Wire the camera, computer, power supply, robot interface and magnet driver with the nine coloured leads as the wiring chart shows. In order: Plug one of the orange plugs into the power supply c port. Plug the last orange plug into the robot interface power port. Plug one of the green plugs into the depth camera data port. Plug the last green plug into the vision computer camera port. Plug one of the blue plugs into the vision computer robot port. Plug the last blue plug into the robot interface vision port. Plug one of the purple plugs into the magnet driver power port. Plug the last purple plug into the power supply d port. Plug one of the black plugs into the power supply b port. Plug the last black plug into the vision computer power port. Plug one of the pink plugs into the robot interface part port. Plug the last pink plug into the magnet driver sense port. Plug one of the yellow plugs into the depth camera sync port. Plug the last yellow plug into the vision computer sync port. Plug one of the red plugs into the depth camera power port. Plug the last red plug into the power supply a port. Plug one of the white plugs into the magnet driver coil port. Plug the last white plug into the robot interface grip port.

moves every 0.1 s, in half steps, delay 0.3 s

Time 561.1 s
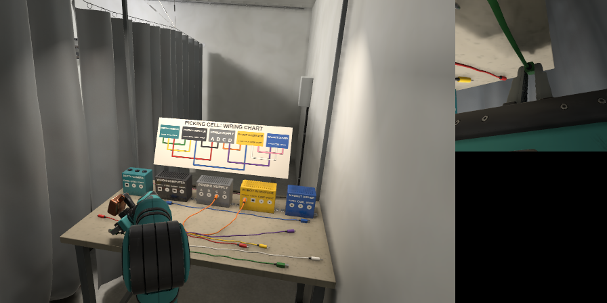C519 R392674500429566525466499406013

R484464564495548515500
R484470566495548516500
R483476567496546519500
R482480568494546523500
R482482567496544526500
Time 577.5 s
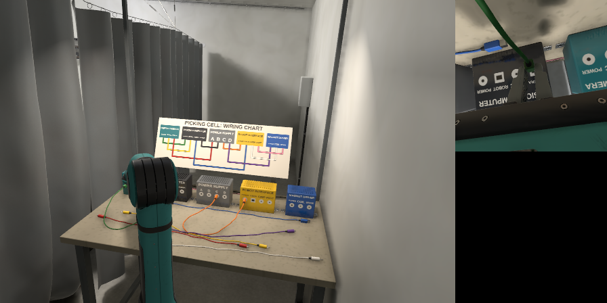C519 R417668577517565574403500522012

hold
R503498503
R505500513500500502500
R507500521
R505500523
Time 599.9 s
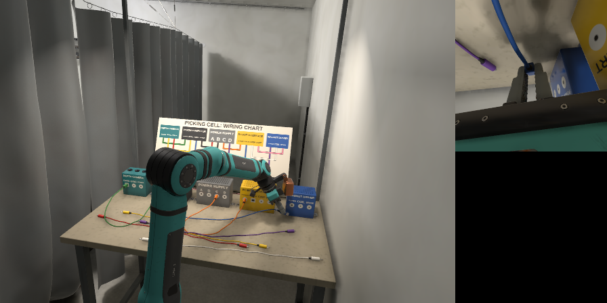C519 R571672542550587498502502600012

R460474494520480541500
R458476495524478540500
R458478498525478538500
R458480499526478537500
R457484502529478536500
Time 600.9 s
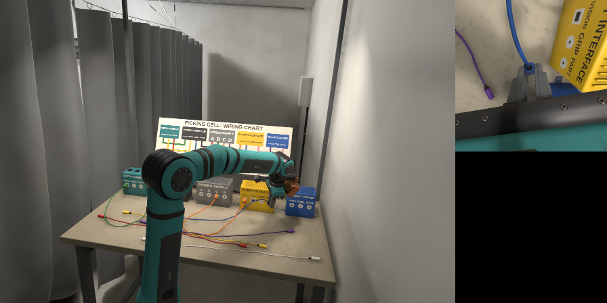C519 R555663542490595530481469593012

R460500502538482527500
R462500502540486526500
R464502502543488525500
R466504502543490523500
R468506501546492522500
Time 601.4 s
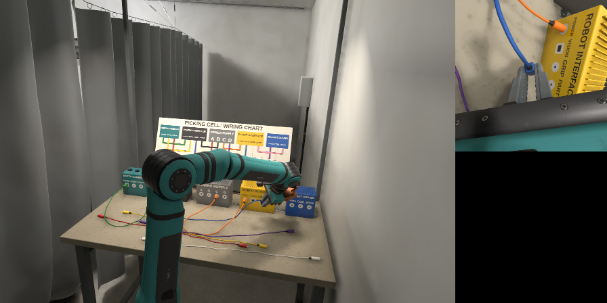C519 R546662543466580549477442578012

R471508499546494520500
R473508500546498520500
R477508501547500518500
R477508506547502516500
R481510509548506513500
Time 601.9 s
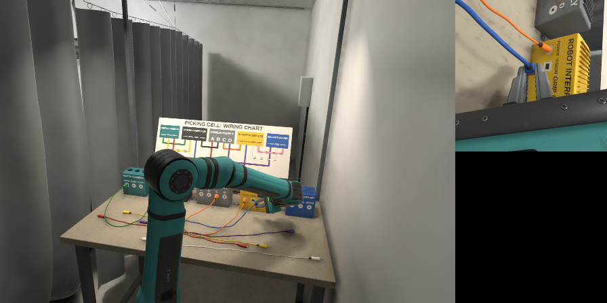C519 R539664544450555567484418555012

R486510515548508513500
R491508518549512510500
R496508526547512509500
R502510535536512506500
R504514544524508503500
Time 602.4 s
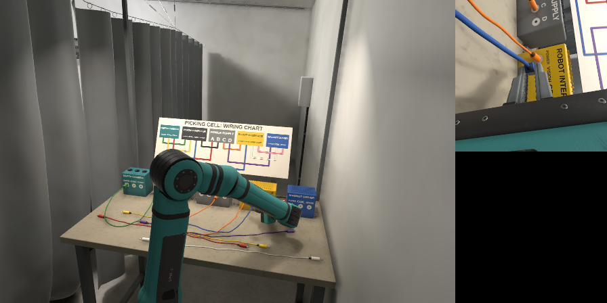C519 R535666545447524582494403524012

R505512536
hold
hold
hold
hold
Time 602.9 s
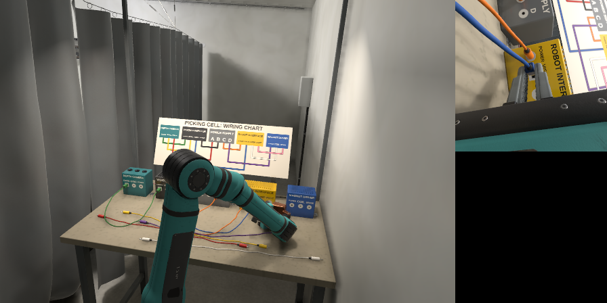C519 R536669553452501588499400501013

R501498507
R503498517
R505496521503500500500
R505496522
R503496519
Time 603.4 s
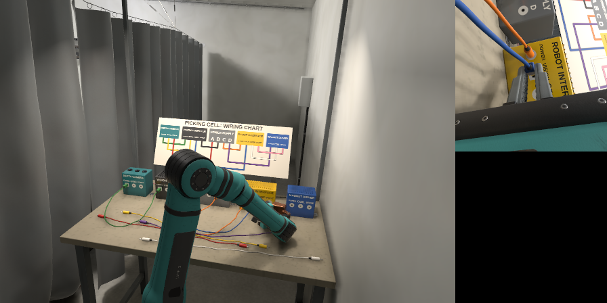C519 R536669554453501588499400501013

R502498516
R501498511
hold
hold
hold
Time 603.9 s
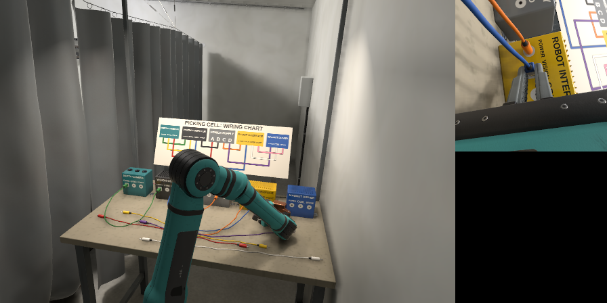C519 R537669559452500588499400499013

hold
R499496506
R501496512
R502496516
R503496519
hold
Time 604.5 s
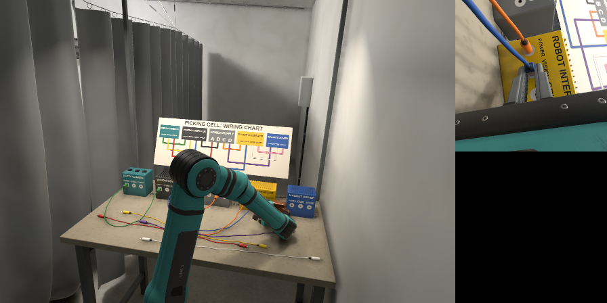C519 R537669560452500588499400500013

R500496510500502500500
R499496504
R498496500
R498496496
R496496494
hold
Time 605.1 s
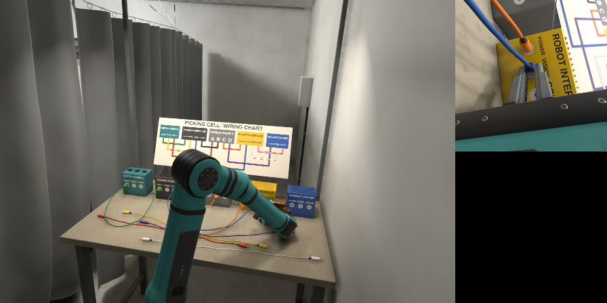C519 R538669561452500587499400500012

hold
R496496494500500500510
R498496494500500500509
hold
R498498498
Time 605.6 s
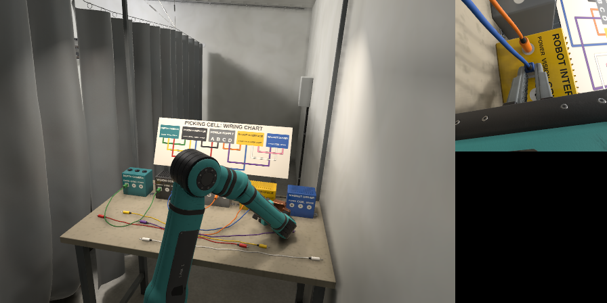C519 R538669561453500588499400500012

R502498498
R521492485499502494500
R541484475497508488500
R549480469494514479500
R543480474490520472500
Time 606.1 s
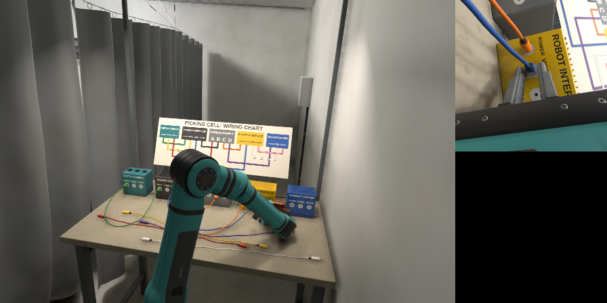C519 R538669560453500588499400500021

R535480477488526466500
R531478479486528465500
R528476479482528464500
R526476478479528465538
R522474476477528467500
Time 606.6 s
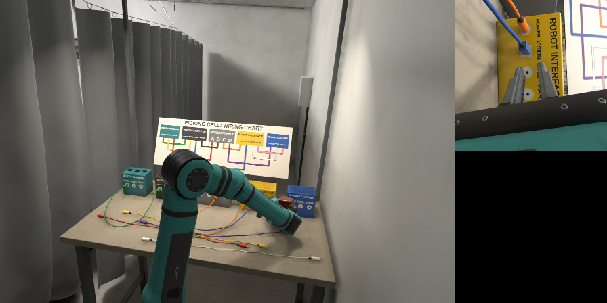C519 R547666555465512593483402507021

R521474475475528468500
R521474473472530470500
R522474472471530472500
R524476469470530475500
R525480465471528475500
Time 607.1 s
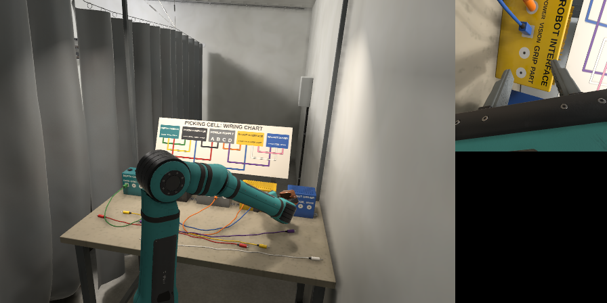C519 R552662551488532594464411526059

R526486464468530478500
R526490461467530480500
R527494460466530481500
R527498458465530483500
R525502459464530485500
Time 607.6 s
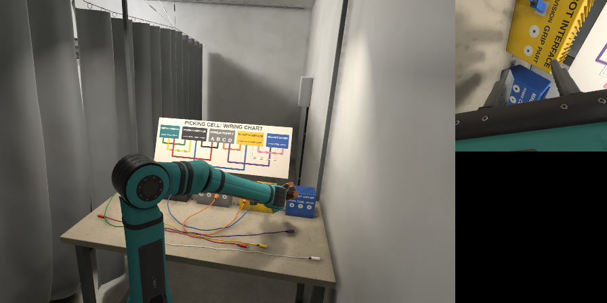C519 R557658545514552584458426552059

R525506459463530487500
R523512458463530489500
R523516458461530492500
R523520458461530494500
R522522459461532496500
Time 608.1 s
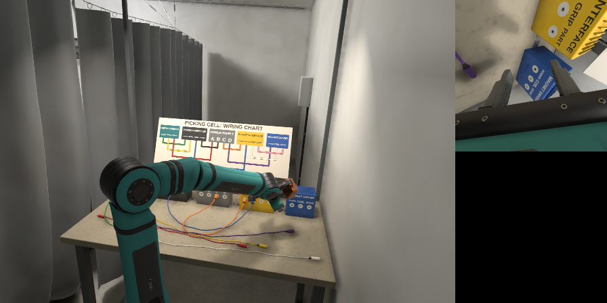C519 R563659536536568564464447577059

R519524460461532498500
R517526461463532500500
R515526460463532502500
R515528462463532504500
R513528461461534505500
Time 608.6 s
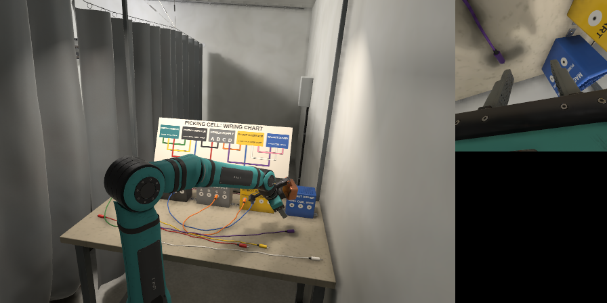C519 R567664529549580535481471594059

R511526465463532507500
R505518474474524505500
hold
hold
hold
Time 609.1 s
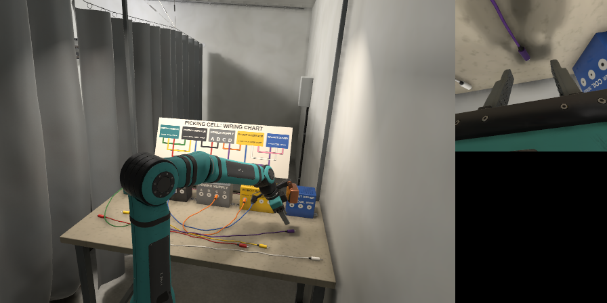C519 R570669522551586503503495600059

hold
R508516495498486500466
R516536493498474500500
R522550493498466502500
R522554494498470502500
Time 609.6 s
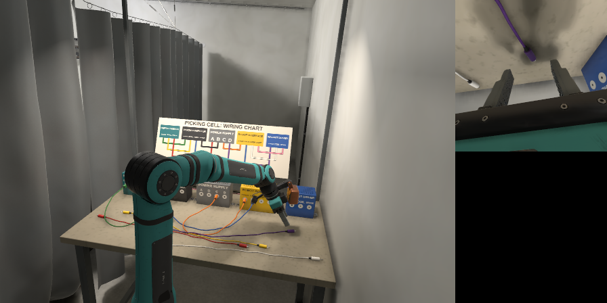C519 R570670520550586497507499600059

R518548499500478500500
R514540499
R508524499
hold
hold
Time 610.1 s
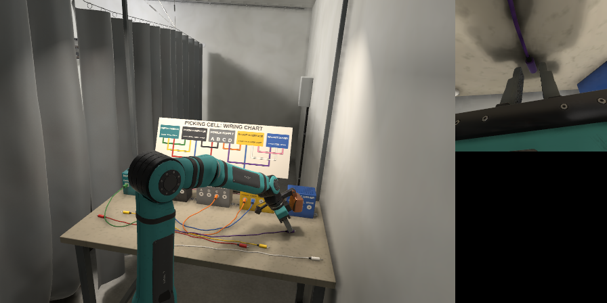C519 R575681520549587505487501599025

R498498498500500500474
hold
hold
hold
hold
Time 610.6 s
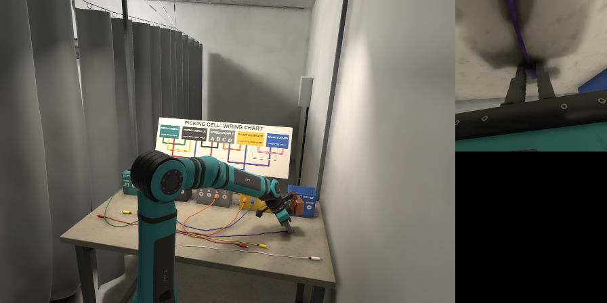C519 R576683520549587506486501599013

hold
R498478500500494500500
R500460502500484500500
R499446504500472500500
R499444506502462500500
R500448508502456500500
R501448511502454501500
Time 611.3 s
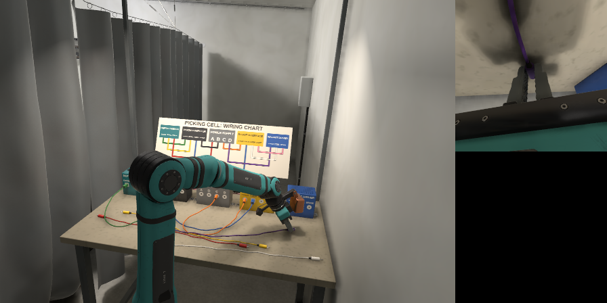C519 R576680520549587508481501598012

R502450513501454498500
R502450516501454498500
R504454520500452500500
R506456525502452501500
R510468531502452501500
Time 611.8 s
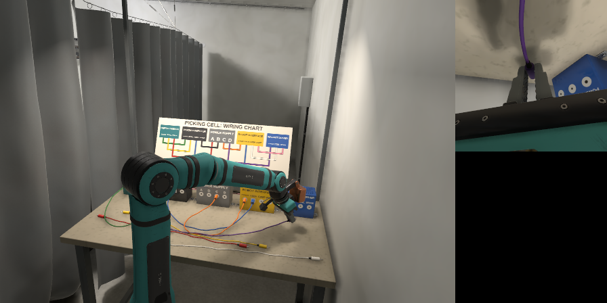C519 R576669522544587523452501588012

R513480536502452501500
R513498539500454500500
R515512539501454499500
R511518541502454499500
R508520541503452500500
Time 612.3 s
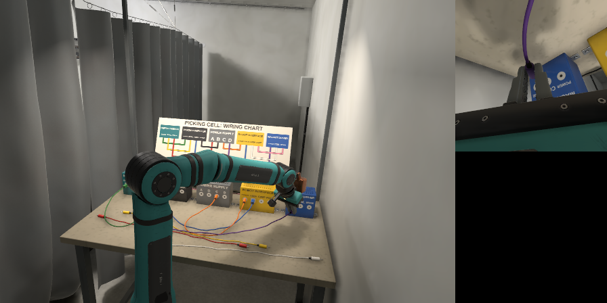C519 R578663529533587536425500567012

R505518542501452502500
R504518541501454502500
R505516544500458500500
R503516542500466500500
R501508531502478499500
